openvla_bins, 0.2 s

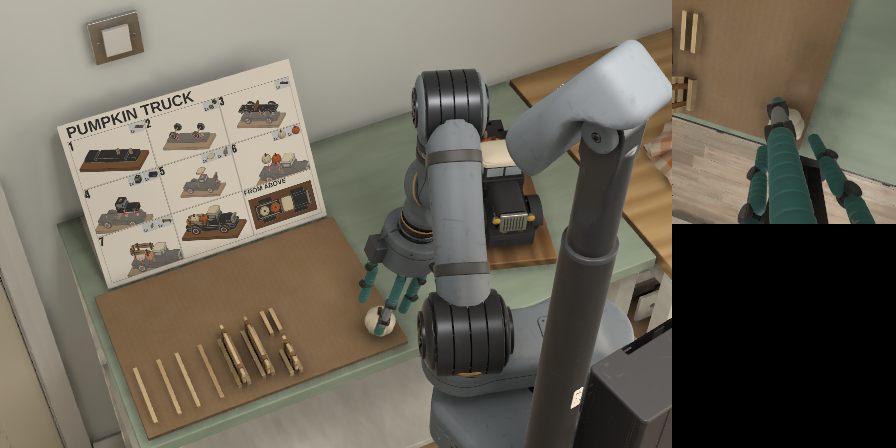R 78 141 1856, -23 68 70, 14 -69 71, 64. Base. Camera 1519, -2 -68 -73

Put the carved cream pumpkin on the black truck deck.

127 135 135 128 128 128 128 128 128 128
